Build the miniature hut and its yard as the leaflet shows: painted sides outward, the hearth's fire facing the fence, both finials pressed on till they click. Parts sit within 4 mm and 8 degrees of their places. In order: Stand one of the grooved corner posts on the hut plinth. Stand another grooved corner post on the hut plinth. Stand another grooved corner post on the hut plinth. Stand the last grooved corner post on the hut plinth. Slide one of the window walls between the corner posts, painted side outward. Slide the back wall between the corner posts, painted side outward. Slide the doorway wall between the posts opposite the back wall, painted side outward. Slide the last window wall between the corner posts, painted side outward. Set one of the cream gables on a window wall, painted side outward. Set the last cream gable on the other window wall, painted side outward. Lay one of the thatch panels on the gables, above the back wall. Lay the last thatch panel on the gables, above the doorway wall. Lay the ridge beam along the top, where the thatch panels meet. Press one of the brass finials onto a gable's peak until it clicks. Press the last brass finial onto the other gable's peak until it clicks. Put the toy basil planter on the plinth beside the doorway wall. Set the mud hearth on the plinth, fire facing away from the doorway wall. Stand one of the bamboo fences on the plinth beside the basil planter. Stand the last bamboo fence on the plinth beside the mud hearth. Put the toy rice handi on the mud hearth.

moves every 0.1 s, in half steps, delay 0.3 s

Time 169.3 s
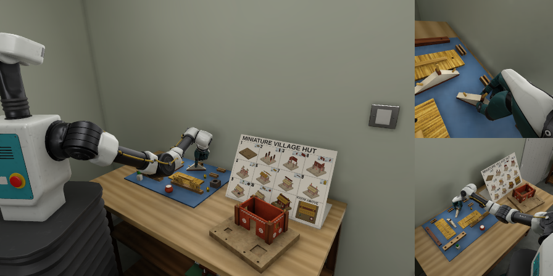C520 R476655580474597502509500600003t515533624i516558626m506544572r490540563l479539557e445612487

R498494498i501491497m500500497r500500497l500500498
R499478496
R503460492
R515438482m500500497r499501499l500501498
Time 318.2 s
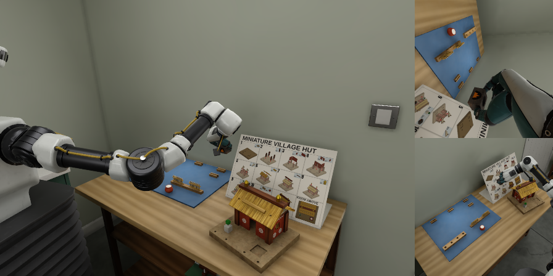C520 R512599501540571558418500557022t515521624i515571625m507545562r490542556l478542551e452579414

hold
hold
hold
R494496499
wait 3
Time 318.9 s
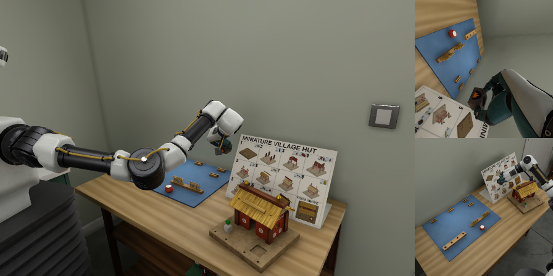C520 R511600501539572558417500556022t515521624i515571625m507545562r490542556l478542551e452580416

B500497496
B499490486
R499498496 B498480472
B497471459
B495465450
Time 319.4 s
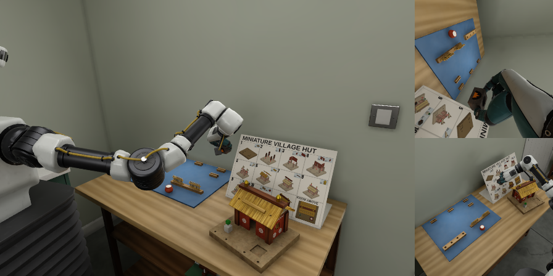C520 R512599500539572558417500556022t515521624i515571625m507545562r490542556l478542551e452580415

B495462446
B495463448
B496468455
B497476466
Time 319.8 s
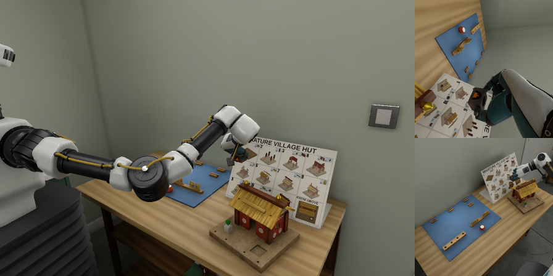C520 R528600473545572553424500565022t515521624i515571625m507545562r490542556l478542551e459580396

B498486480
hold
hold
hold
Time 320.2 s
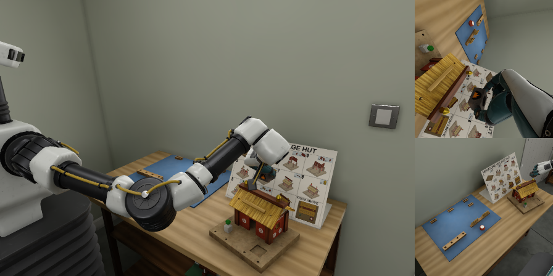C520 R543600438552572547433500574022t515521624i515571625m507545562r490542556l478542551e464580371

hold
hold
hold
hold
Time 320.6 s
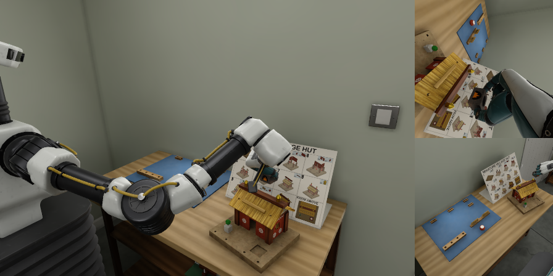C520 R543599436553572546434501575022t515521624i515571625m507545562r490542556l478542551e464580369

hold
R500508486
R511526470500498500500
R521548447502498500500
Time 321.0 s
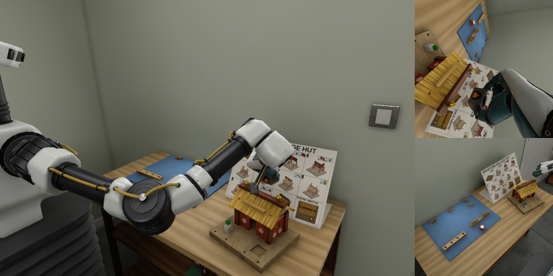C520 R544600436553572546434500575022t515521624i515571625m507545562r490542556l478542551e464580369

R523564435502496500500
R521578426502496500500
R515582427
R501586433502498500500
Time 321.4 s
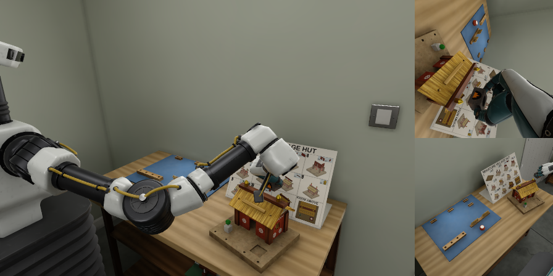C520 R546605431552571547433500575022t515521624i515571625m507545562r490542556l478542551e464581370

R491586437
R478576453
R469562466500500500500
R463548481
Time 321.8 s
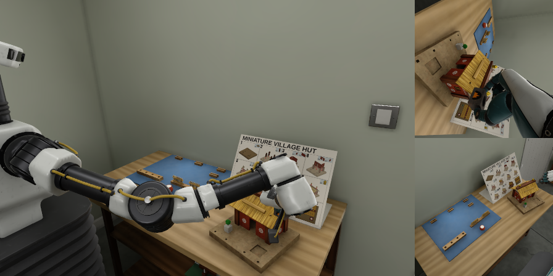C520 R551622416551571549432498573022t515521624i515571625m507545562r490542556l478542551e465583374

R460534495500502498500
R459526505
R455524513500502498500
R453524522500502500500
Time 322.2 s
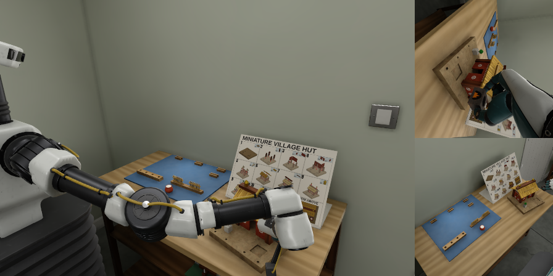C520 R547636409550570550431497573022t515521624i515571625m507545562r490542556l478542551e463586369

R452528532498502500500
R452534542498502500500
R460540544
R478534533500502500500
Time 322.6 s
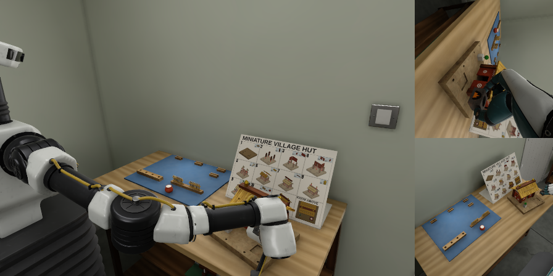C520 R539642411552570549433498574022t515521624i515571625m507545562r490542556l478542551e459580359

R490524521
R496510510
hold
hold
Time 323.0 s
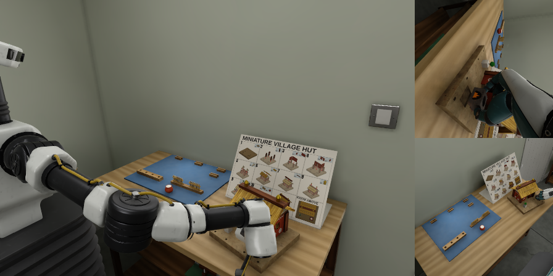C520 R533650419553570548434499575022t515521624i515571625m507545562r490542556l478542551e458579357

hold
hold
hold
R496494497
hold
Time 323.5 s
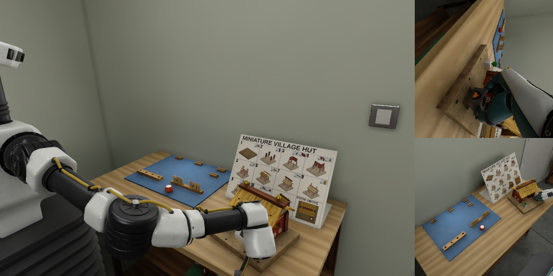C520 R533652420553570548434499575022t515521624i515571625m507545562r490542556l478542551e457582357

Rt501509499r499501500
hold
hold
hold
R496500501
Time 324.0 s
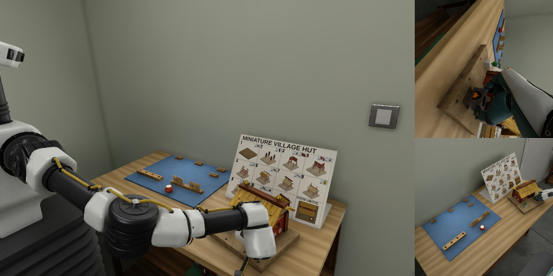C520 R533652420553570548434499575023t515521624i515571625m507545562r490543556l478542551e457582357

R496504501
R496504499
R496504499
R496506499
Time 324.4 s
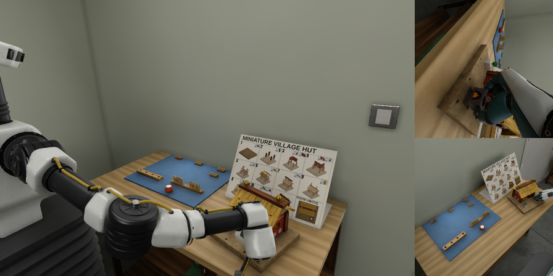C520 R533653420553570548434499575023t515521624i515571625m507545562r490543556l478542551e457582357

R496506499
R496504499
R496504499
R496506499
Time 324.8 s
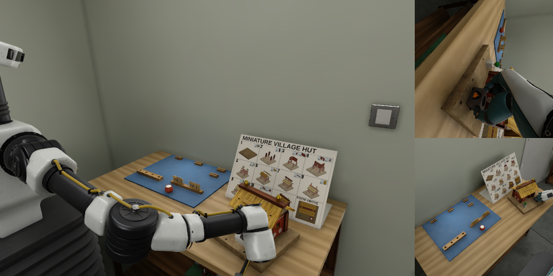C520 R533655420553570548434499575023t515521624i515571625m507545562r490543556l478542551e457585358

R496504499
R496500501
R496496501
hold
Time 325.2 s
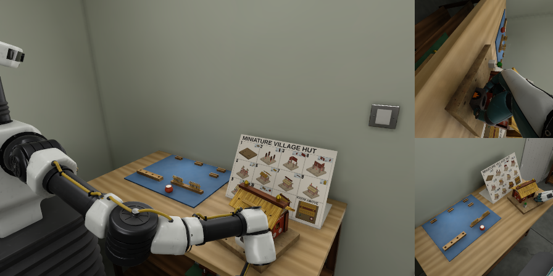C520 R533657420553570548434499575023t515521624i515571625m507545562r490543556l478542551e456587358

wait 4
Rt501508499i501493499
Rt500503500i500497500
Rt500499500i500501500
Rt500497500i500503500
Rt500495500i500505500
Rt500492500i500508500m500499505r500500503l500500502
Rt500495500m500499506r500499504l501498505
Rm500500506r501496505l501497506
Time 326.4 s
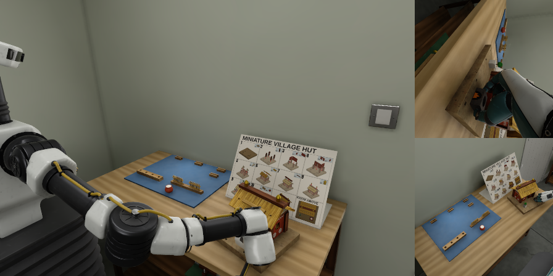C520 R533657420553570548434499575026t515518625i515573626m507545562r490543556l478542551e456587358

Ri500501500m499500506r500498505l500499503
Rm499500505r500500504l500500502
Rm500499504r500501503l500500502
Rr500500502
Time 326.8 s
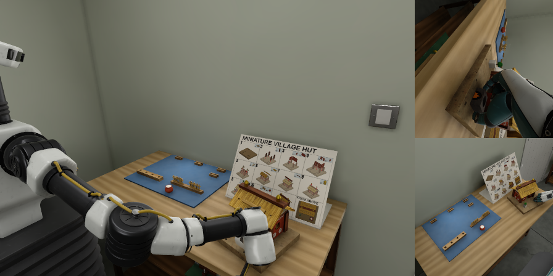C520 R533657420553570548434499575035t514513625i515580626m507544569r490540561l478540556e456587358

Rm500500501r500500502
Rm500500501r500500502l501500501
Rr500500501
hold
R496488499t500490500i500511500l500499501
R496472499t500485500i500516500
R493458503
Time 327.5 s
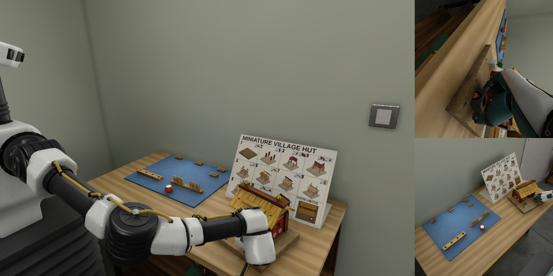C520 R533657420553570548434499575035t514513625i515580626m506544574r490541566l479540559e456587358

R488450512501498504500t501492500
R472452530501496508500
R454456553500492514500
R437464568499490518500
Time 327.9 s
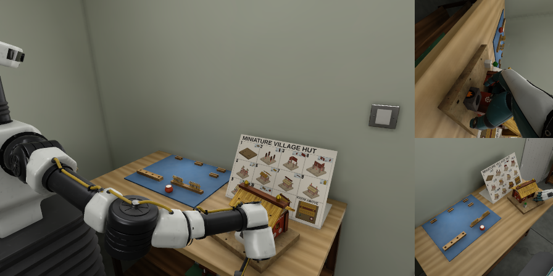C520 R532652420553570548434499575056t514499625i515596626m506544574r490541566l478539560e457582357

R430468577499490520500
R427472579497490520500
R427472581497490520500
R427472581495490517500
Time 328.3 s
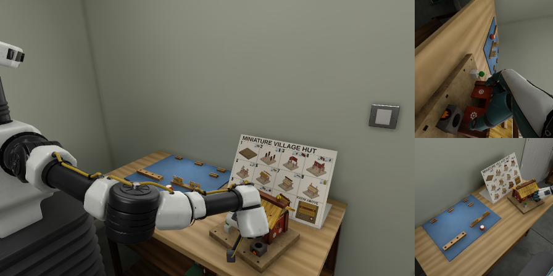C520 R523645431543575550431492572058t515497625i515596626m506544574r490541566l478539560e459573357

R427472579495490515500
R427468579496492513500
R427466579494494513500
R432466575494496511500
